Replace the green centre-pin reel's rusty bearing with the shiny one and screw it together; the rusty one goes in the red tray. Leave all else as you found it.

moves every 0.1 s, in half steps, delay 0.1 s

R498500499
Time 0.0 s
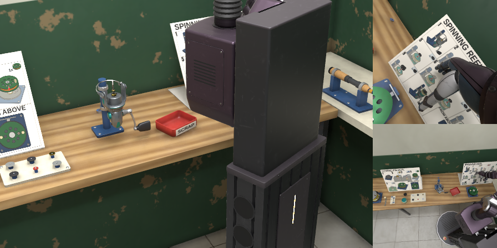C528 R535669688500600500426500567081t513490603i518589604m503590605r489590602l476588586e584575643

hold
Ri501500500r500491501l500498501
Rm501500500r500464495l502480506
Ri502500500m502500500r502447473l505455497
R499498497r502458456l506449473
Rr502481463l503469461
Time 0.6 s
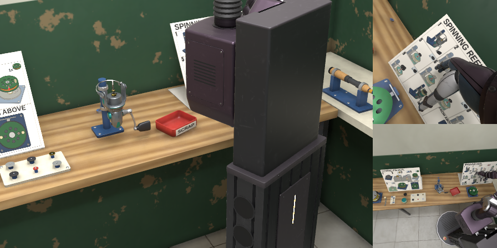C528 R535669688500600500426500567081t513490603i519589604m504590605r489552595l478565591e584575643

Rr501497482l501490471
Rr500500496l500500487
Rr500500496l501500495
B497498500
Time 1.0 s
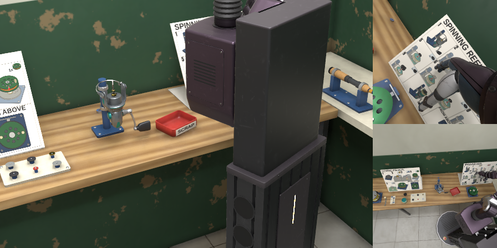C528 R535669688500600500426500567081t513489603i520589604m505590605r492533559l482532553e584575643

Rr500500498 B488495500
Rr500500499 B477489500
B465484500
B456479500
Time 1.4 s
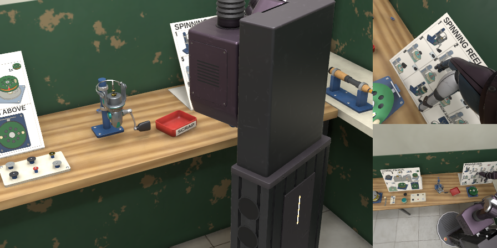C528 R539669687500600500426501567081t513489603i520589604m505590605r492533556l482533550e589575641

B447475500
B442473500
B440472500
B441472500
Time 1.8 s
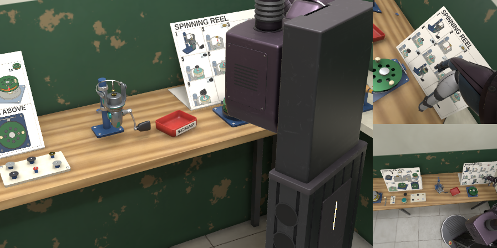C528 R562669680500600500426500567081t513489603i520589604m505590605r492533556l482533550e611575634

B443473500
B447476500
B456479499
B466484499
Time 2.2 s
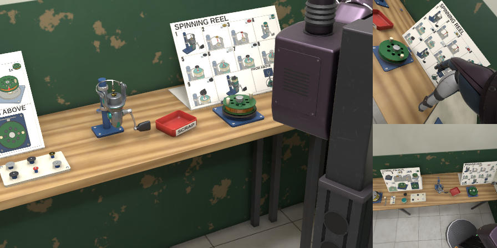C528 R587669672500600500426500567081t513489603i520589604m505590605r492533556l482533550e636575626

B476489500
B487494500
hold
hold
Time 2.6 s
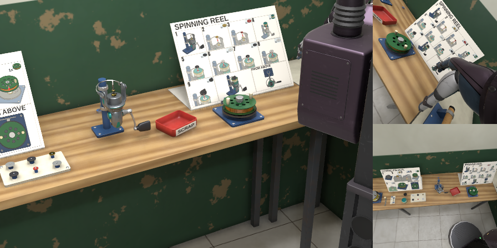C528 R599669668500600500426500567081t513489603i520589604m505590605r492533556l482533550e647575623

hold
hold
hold
hold
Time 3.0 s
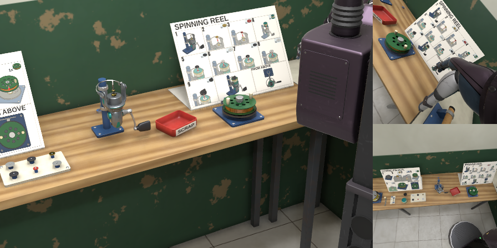C528 R598669668500600500426500568081t513489603i520589604m505590605r492533556l482533550e647575623

hold
hold
Re507506498
hold
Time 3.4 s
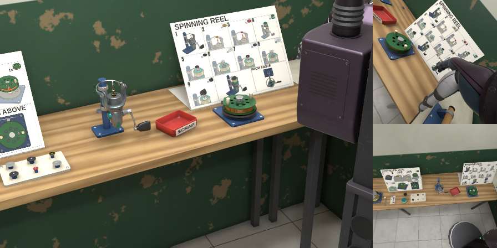C528 R599669668500600500426500568081t513489603i520589604m505590605r492533556l482533550e648575623

Re511508500
hold
Re516512498
Re523518496
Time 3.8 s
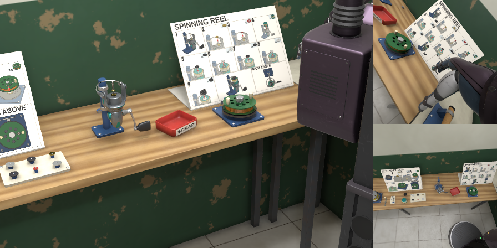C528 R599669668500600500426500568081t513489603i520589604m505590605r492533556l482533550e649576623

Re529526496
Re534532494
Re541542494
Re543550493
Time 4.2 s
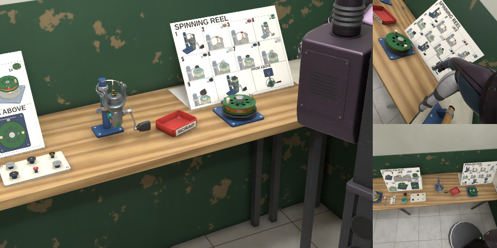C528 R599669668500600500426500568081t513489603i520589604m505590605r492533556l482533550e655581622

Re541554494
Re537556493
Re533554493
Re527554495
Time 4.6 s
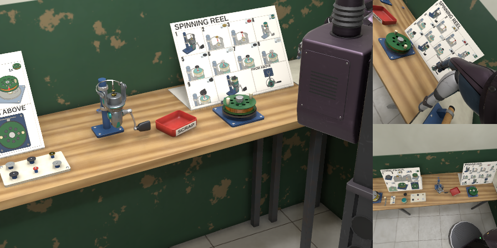C528 R599669668500600500426500568081t513489603i520589604m505590605r492533556l482533550e664592620

Re526552495
Re521548495
Re517546496
Re511544498
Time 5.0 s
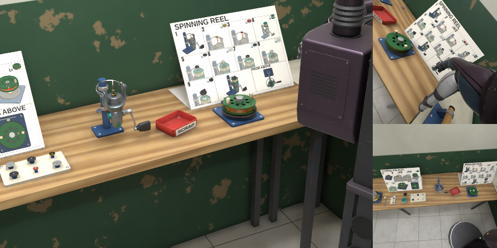C528 R599669668500600500426500567081t513489603i520589604m505590605r492533556l482533550e669602619

Re512542496
Re510540497
Re510540495
R496500499t500504501i500495501m500495500e508538497
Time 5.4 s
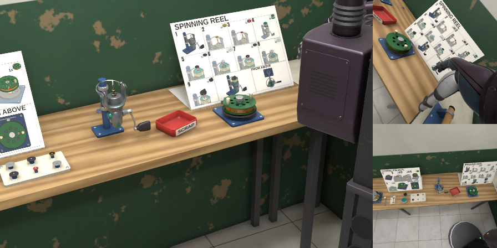C528 R599669668500600500426500568081t513489603i520589604m505590605r492533556l482533550e672611618

R480500497500504500500t500512501i500485501m500488500e496528509
R458502493500510500500m500488500
R431506489500516500500t500512500i500489500m500488500
R409510485501520498500t500511500i500489500m500488500
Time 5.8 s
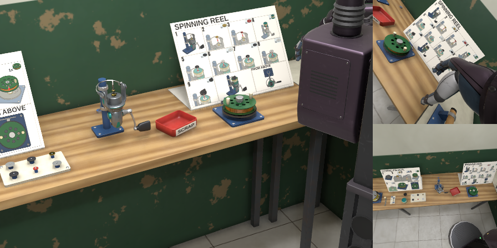C528 R594669668500600500429500571063t513501604i520575605m505578605r492533556l482533550e671617620

R395510484501526498500t500513500i500488500m500488500
R391510482500530500500t500504500i500497500m500495500
R403510485499534502500t501515498i500495499m500494499r500500499l500500499
R420512486502536501500t500502500i500497500m500496500r500501500l500501500
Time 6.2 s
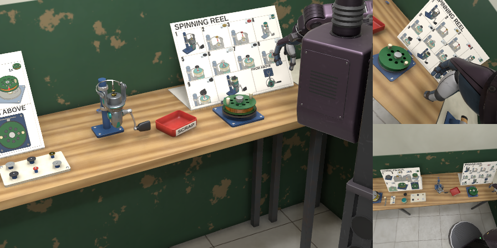C528 R573672664500600500444500583041t513512605i520565606m505566605r492533556l482533550e656621635

R440510488502536501500t500503500m500496500
R453510489500536500500t501516497i499491499m500491498r500500499l500500499e428492537
R461510489498536499500t500504499i500497499m500498499r500499500l500499500
R468508494500536500500t499497500i500502500m500501500
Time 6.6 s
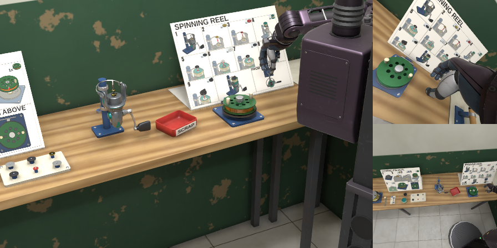C528 R560674662500600499470500595019t514526603i519557605m505558604r492534555l482533549e635622646

R474508494500536500500t499491502r500500501l500500501e423416518
R478506496503538499500m500502501e418412512
R482506497501540498500e417432505
R482510495500540500500e421448500
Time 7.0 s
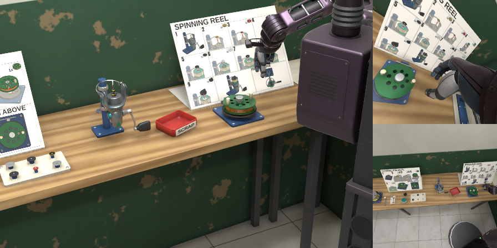C528 R556676661500600500496500600032t512517605i520561605m505562605r492534556l482533550e619607649

R481508495500538500500e424458497
R481508495501538498500e427466494
R479508494501540498500e426474491
R479508494500538500500e431480489
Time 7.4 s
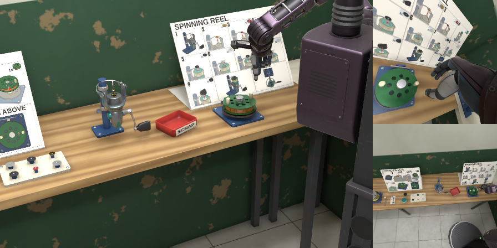C528 R552678661500600500524500597032t512517605i520561605m505562605r492534556l482533550e603599648

R479508494500538500500e439482487
R479508494500538500500e439488485
R481508495500538500500e442494484
R479508494500538500500e446498486
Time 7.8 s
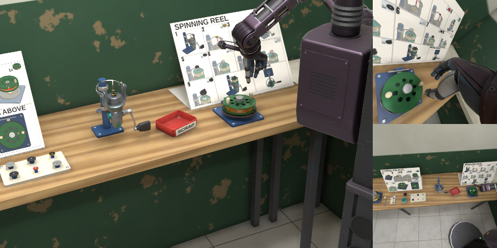C528 R548680660500600500546500589032t512517605i520561605m505562605r492534556l482533550e593597645

R481508495500538500500e446500484
R481508495500538500500e449502483
R481508495500538500500e451504481
R481508495500538500500e453506482
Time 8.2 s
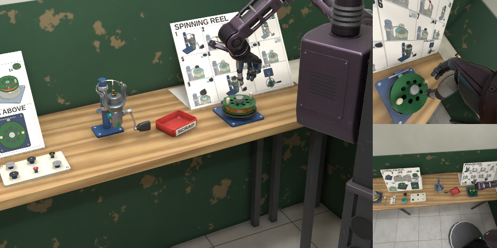C528 R544682660500600500568500573032t512517605i520561605m505562605r492534556l482533550e582597642

R481508495500534500500e456506481
R482506495500530500500e461506483
R489502496500522500500e475506488
R495500496
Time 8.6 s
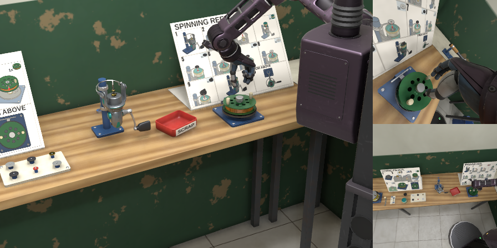C528 R540684659500600500584500555032t512517605i520561605m505562605r492534556l482533550e573598638

hold
hold
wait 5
R501498496
hold
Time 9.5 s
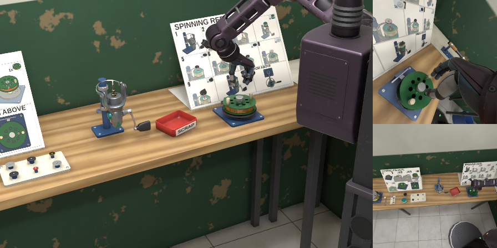C528 R540684659500600499585500553032t512517605i520561605m505562605r492534556l482533550e572598637

hold
R501500498
R499516497
R500534496
R500548496503500499500
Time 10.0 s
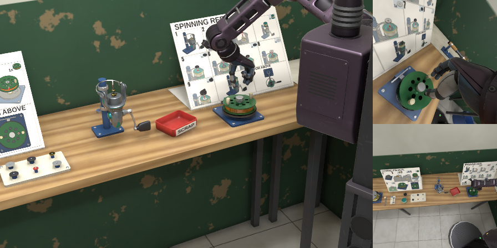C528 R540686659500600499585500553032t512517605i520561605m505562605r492534556l482533550e571601638

R501552498
R501544498
R501530498
R499514497
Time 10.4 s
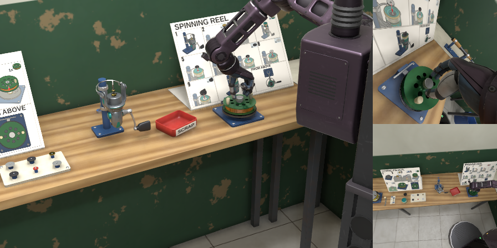C528 R540695659501600500585499553032t512517605i520561605m505562605r492534556l482533550e569606638

hold
hold
R501500498
hold
